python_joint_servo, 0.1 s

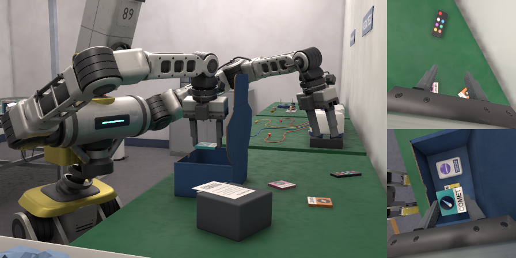R joints 118 -3 -91 83 -56 80 -30, 335 138 134, -9 19 -98, 91 42 0, 55. L joints 129 47 -122 70 -79 88 -96, 544 401 152, 21 18 -96, 91 -39 12, 60. Torso joints 229. Base. Camera 1034 -714 332, -65 74 -15, 75 66 0
right.servo_j([2.065, -0.048, -1.595, 1.440, -0.970, 1.401, -0.522])
right.gripper.move(0.055)
left.servo_j([2.251, 0.827, -2.131, 1.230, -1.387, 1.543, -1.674])
left.gripper.move(0.060)
torso.move(0.229)
base.move(0.000, 0.000, 0.000)

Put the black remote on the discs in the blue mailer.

right.gripper.move(0.051)
left.servo_j([2.206, 0.874, -2.160, 1.184, -1.461, 1.493, -1.800])
